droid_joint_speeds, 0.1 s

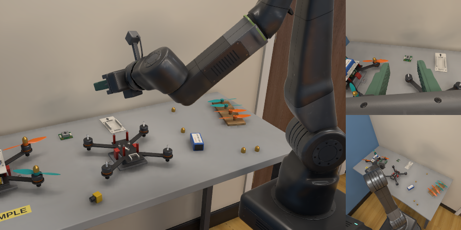R joints -62 20 112 -97 44 -53, 431 382 274, 89 19 -42, 20 -98 -1, 44. Torso joints 417. Camera -379 734 624, 74 -51 -45, -56 -83 3

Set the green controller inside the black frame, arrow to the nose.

[0.35, 0.51, -0.58, 0.36, -0.25, -0.30, 0.60, 0.000]
